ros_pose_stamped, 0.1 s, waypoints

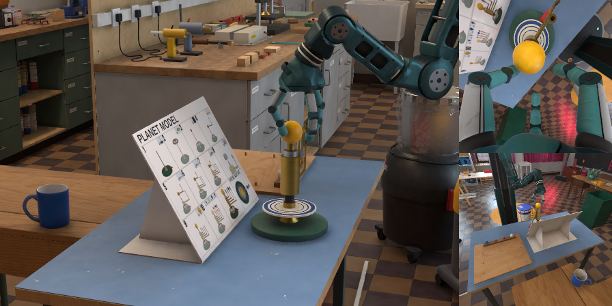R 436 199 243, -2 0 -100, -100 -2 2, 66, tips 0 -40 152, 37 21 152, -36 21 153. Base. Camera 177 1817 647, 24 -93 -27, -97 -25 0
pose: {position: {x: 0.4355, y: 0.1985, z: 0.2430}, orientation: {x: 0.716, y: -0.698, z: -0.009, w: 0.007}}
gripper: {position: 0.0660}
thumb: {thumb_x: 0.0000, thumb_y: -0.0397, thumb_z: 0.1521}
index: {index_x: 0.0369, index_y: 0.0213, index_z: 0.1523}
middle: {middle_x: -0.0361, middle_y: 0.0209, middle_z: 0.1525}
base: {forward: 0.0000, left: 0.0000, turn_left: 0.000}

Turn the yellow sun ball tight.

pose: {position: {x: 0.4640, y: 0.1706, z: 0.2369}, orientation: {x: 0.712, y: -0.702, z: -0.010, w: 0.005}}
gripper: {position: 0.0682}
thumb: {thumb_x: 0.0000, thumb_y: -0.0441, thumb_z: 0.1528}
index: {index_x: 0.0372, index_y: 0.0210, index_z: 0.1523}
middle: {middle_x: -0.0372, middle_y: 0.0215, middle_z: 0.1525}
base: {forward: -0.0001, left: 0.0000, turn_left: -0.001}
